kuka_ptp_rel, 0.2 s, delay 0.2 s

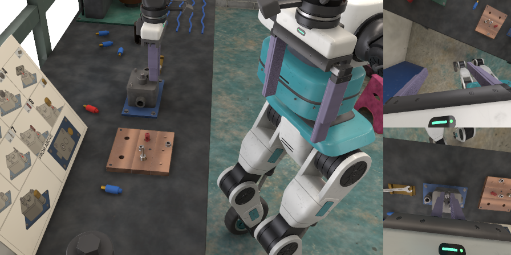R joints 111 47 -109 113 -78 81 95, 416 -199 92, 0 0 -100, 53 85 0, 19. L joints -24 125 53 103 127 -103 41, 370 310 305, 0 0 -100, 0 -100 0, 128. Torso joints 341. Base. Camera 803 740 727, -37 -68 -63, -90 44 6

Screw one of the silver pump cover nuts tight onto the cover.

R: PTP_REL {A1 -1.36, A2 0.33, A3 1.86, A4 0.11, A5 -0.68, A6 1.06, A7 -23.81}
